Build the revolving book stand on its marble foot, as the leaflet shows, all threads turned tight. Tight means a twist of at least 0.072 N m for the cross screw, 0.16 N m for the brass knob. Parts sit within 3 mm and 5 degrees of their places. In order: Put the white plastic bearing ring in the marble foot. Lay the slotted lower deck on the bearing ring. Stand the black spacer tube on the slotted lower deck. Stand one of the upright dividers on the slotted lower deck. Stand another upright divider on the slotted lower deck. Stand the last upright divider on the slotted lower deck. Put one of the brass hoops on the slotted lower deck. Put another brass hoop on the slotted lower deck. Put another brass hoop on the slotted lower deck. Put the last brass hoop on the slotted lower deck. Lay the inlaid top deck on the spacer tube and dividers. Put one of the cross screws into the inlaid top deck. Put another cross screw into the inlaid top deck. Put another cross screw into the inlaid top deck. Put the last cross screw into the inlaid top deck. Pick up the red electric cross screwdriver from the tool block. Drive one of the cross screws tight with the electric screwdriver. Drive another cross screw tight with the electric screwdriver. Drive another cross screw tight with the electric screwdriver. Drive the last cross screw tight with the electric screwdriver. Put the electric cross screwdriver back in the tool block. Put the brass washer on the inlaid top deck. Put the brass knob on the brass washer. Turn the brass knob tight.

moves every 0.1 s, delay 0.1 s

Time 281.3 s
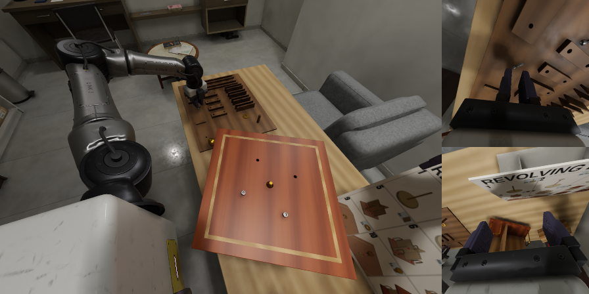C557 R610572272500600500534500406094e574539200 L470633394501600500585500552016e402562356 E571558

L499499495500545501500
L499500495500543501500
L499499496500538500500
L499499496500532500500
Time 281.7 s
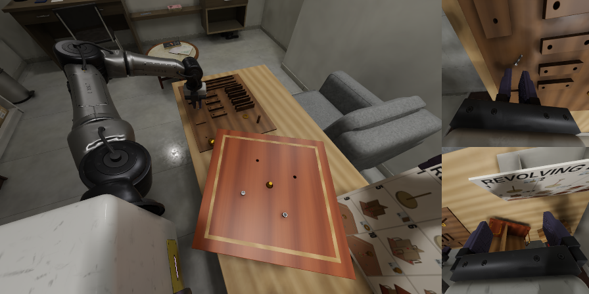C558 R609574269500600500530500405094e571540197 L474634393500600500599500488016e404563359 E571558

L499500497500524500500e497501498
L500500498500516500500
L500500499500507500500
L500500500500502500500
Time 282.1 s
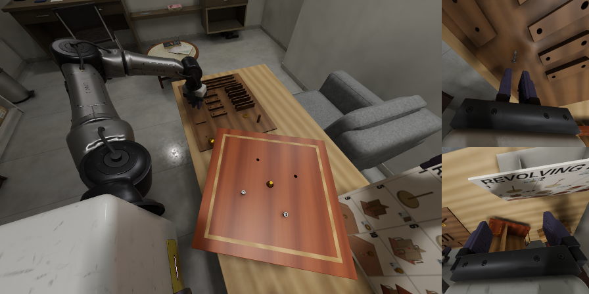C557 R610571272500600500534500406094e574539200 L470632391500600500594500466016e401561355 E571558

hold
hold
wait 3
L497507500500499500500
L495514501500498500500
